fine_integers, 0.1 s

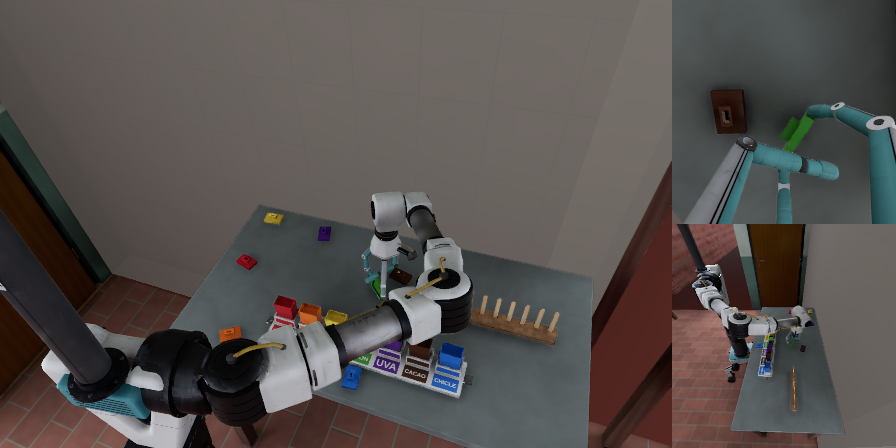R 567 -360 36, -2 4 -100, -56 82 4, 74, tips 0 53 154, 33 19 200, -33 19 200. Base. Camera -283 -494 1131, 68 21 -70, 21 -97 -8
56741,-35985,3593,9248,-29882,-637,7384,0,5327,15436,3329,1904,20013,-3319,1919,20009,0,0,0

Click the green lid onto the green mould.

56636,-35906,4029,8990,-30433,2374,5874,0,5350,15378,2091,1658,19816,-2103,1663,19812,0,2,-2
